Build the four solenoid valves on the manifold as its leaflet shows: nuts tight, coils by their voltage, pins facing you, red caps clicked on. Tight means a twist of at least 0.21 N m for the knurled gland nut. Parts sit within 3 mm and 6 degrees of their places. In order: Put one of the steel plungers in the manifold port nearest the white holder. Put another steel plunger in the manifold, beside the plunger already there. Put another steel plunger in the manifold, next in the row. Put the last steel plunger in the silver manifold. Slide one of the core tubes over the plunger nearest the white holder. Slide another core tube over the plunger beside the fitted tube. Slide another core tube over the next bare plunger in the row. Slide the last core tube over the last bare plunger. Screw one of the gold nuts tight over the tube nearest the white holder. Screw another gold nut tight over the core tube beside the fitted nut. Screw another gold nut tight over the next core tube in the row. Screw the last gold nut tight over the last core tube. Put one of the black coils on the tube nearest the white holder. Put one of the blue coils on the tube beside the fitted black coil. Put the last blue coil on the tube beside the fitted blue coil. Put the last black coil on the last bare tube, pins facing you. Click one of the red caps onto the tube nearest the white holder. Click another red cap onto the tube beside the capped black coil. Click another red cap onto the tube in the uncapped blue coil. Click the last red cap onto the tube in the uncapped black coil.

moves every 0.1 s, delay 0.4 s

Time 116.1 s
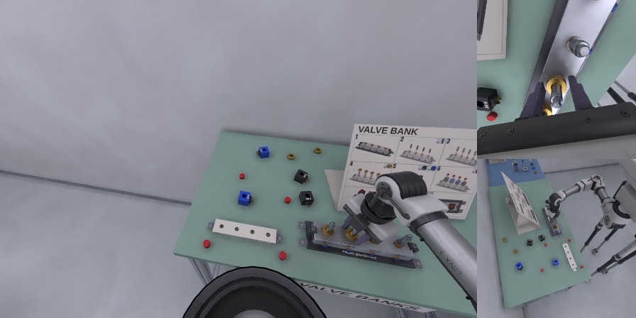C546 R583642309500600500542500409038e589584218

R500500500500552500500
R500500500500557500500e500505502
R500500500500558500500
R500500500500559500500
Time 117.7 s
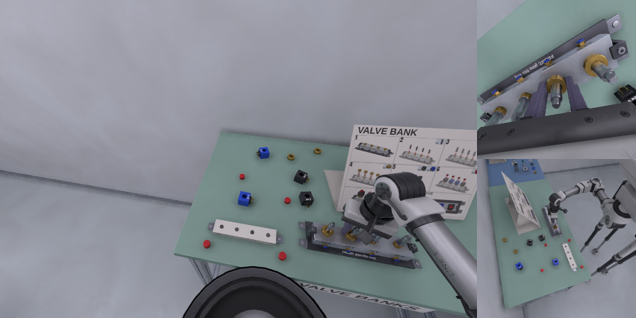C546 R583643308500600500417500555031e589590219

R502500500500559500500
R502500500500559500500e499507501
R502500500499559499500
R502500499499559499500e499509502
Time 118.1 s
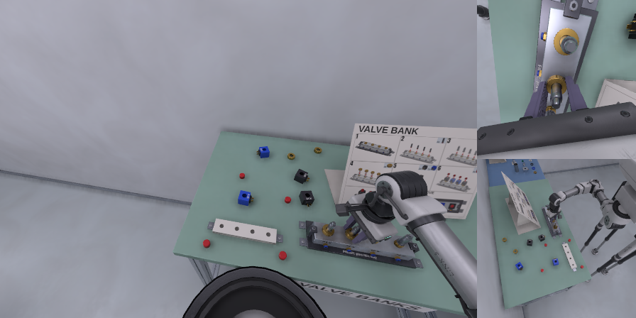C546 R583642309500600500487500599031e589591219

R502500499499546500500
R501500499500523500500
hold
hold
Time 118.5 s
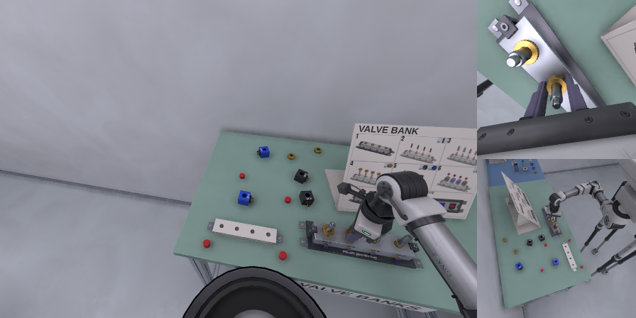C546 R583642309500600500567500574031e588594219

R501500499499500500510
R501500499499500500509
hold
hold
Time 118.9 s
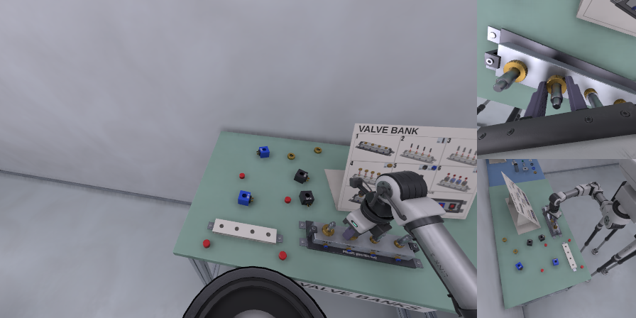C546 R583642309500600500591500541031e588596219

hold
hold
R500500500500496500500
R500500500500476500500
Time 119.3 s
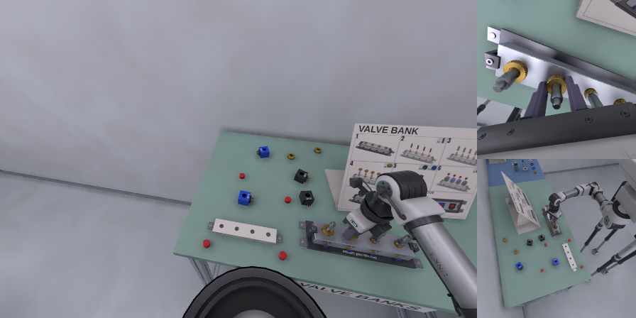C546 R583642309500600500592500540031e588596219

R500499500500454500500
R500499500500444500500
R500499500501442500500
R500500500501441500500e500495500
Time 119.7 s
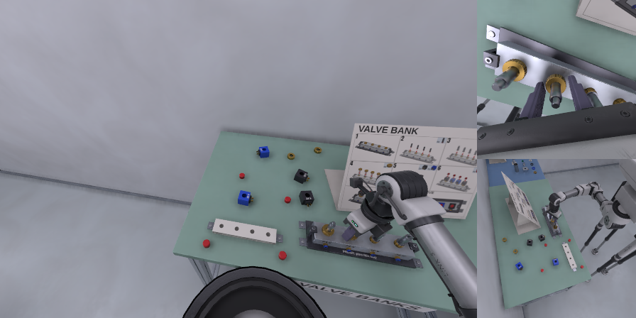C546 R583642309500600500591500542040e588596219

R500500500500441500500
R500500500500442500500
R500500500500442500500e500496499
R500500500500442500500
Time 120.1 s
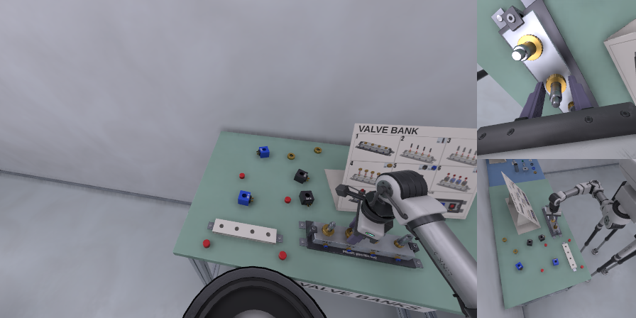C546 R583642309500600500538500592040e589592219

R500500500500442500500
R500500500500442500500
R500500500500441500500e500498499
R500500500500441500500
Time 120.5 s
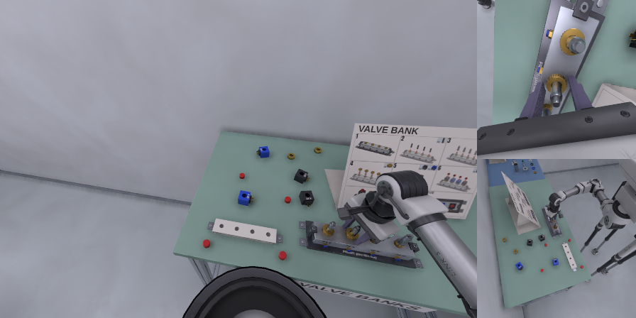C546 R583642309500600500455500589040e589590219

R500500500500442501500
R500500500500442500500
R500500500500442500500e500498500
R500500500500442500500
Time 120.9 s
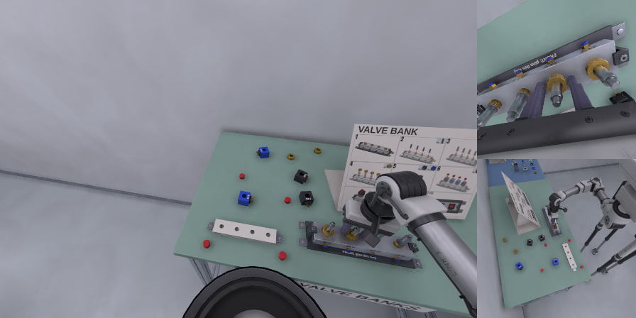C546 R583643309501600500403501524040e589588219

R501500500500442501500
R500500500500441500500
R500499500500441500500e500499499
R500500500500442500500
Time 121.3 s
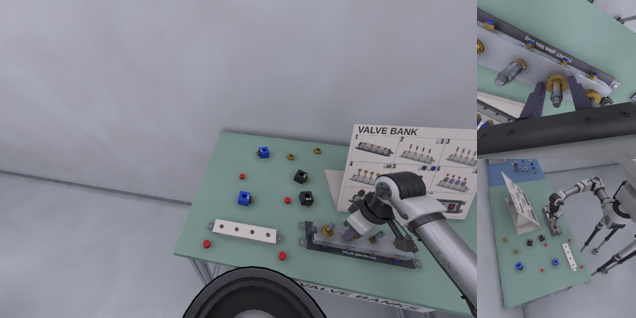C546 R583643309500600500418500443040e589587219

R500500500500446500480
R500500500500465500500
hold
hold
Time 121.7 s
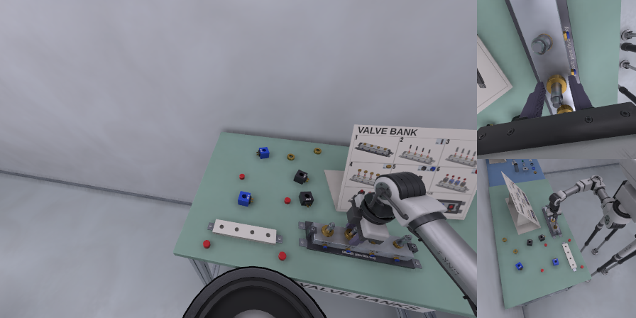C546 R583643309500600500490500400040e589585218

R500500500500504500500
R500500500500524500500
R500500500500546500500
R500500500500556500500e500506500
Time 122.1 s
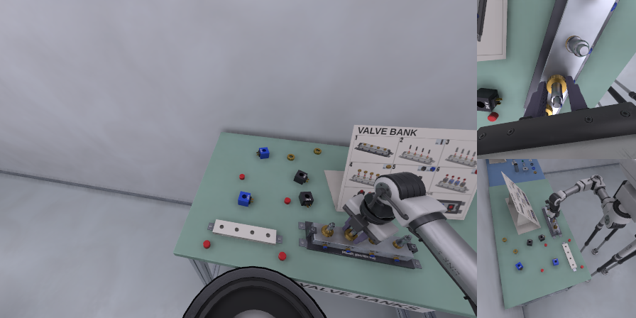C546 R583643309500600500541500409031e589584218

R500500500500558500500
R500500500500558500500
R500500500500558500500
R500500501500559500500e500506501
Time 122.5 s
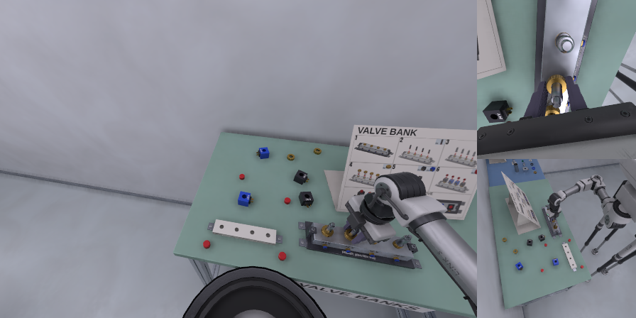C546 R583643309500600500508500400031e589585218

R500500501500559500500
R501500501500558500500
R501500501500558500500
R501500501500559500500e500505502
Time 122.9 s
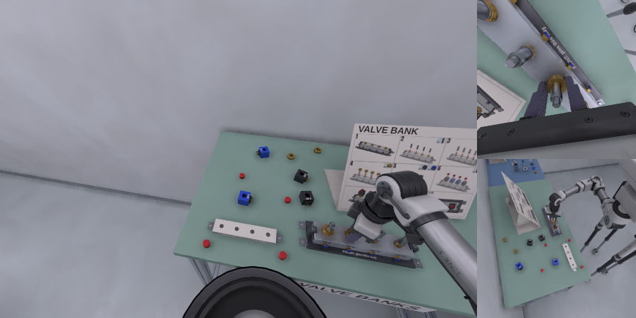C546 R583642308500600500431500428031e589585218

R501500501500559500500
R501500501500558500500e499509499
R501500501500558499500
R502500501500559499500
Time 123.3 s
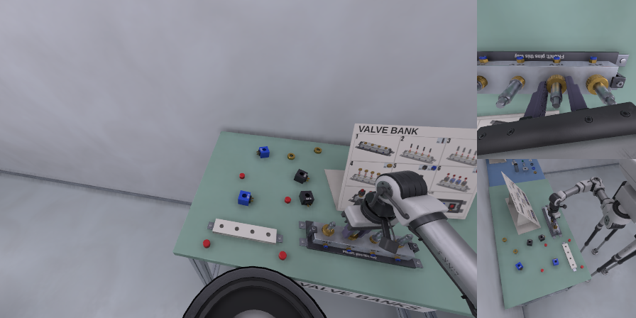C546 R583642308500600500400500505031e589587219

R502500501500559499500
R502500500500558499500
R502500500500558499500e499508501
R502500500499559499500
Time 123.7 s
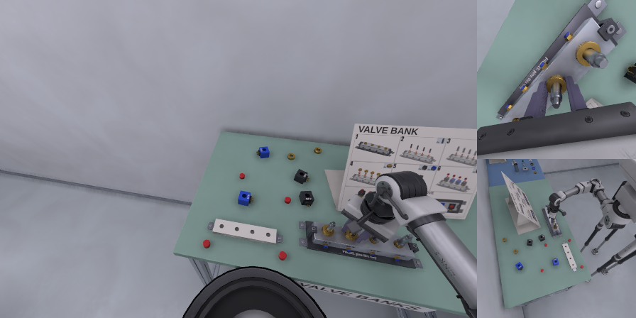C546 R583642309500600500439500579031e589590219

R502500500499559500500
R502500500499559500500
R502500499499555500500
R501500499499535500500
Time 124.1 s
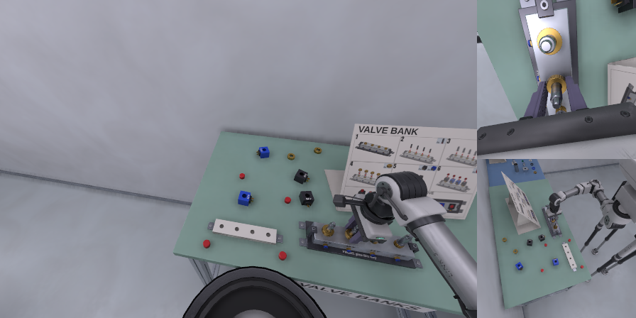C546 R583642309500600500519500598031e588593219

hold
R501500499
hold
R501500499500500500510
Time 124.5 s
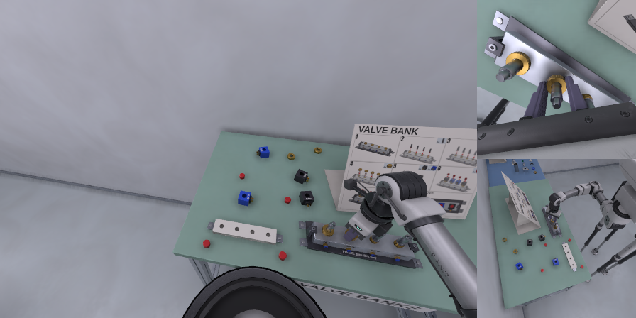C546 R583642309500600500586500551031e588595219

R501500499500500500509
hold
hold
hold
hold
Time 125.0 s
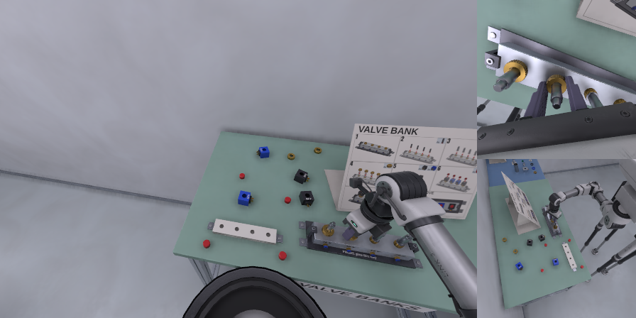C546 R583642309500600500591500540031e588595219

R500500500499496500500e500504501
R500500500500476500500e500501501
R500499500500454500500
R500499500500444500500
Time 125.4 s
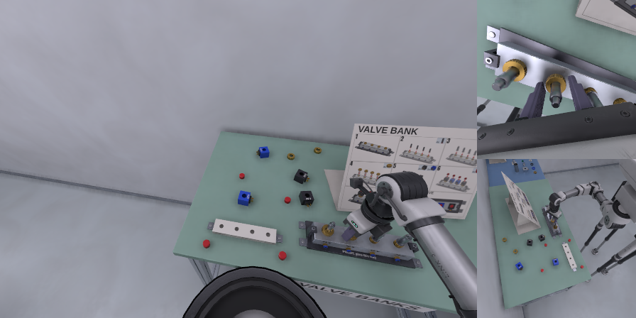C546 R583642309500600500591500540040e588595219

R500500500500442500500
R500500500500442500500
R500500500500442500500e501494499
R500500500501441500500
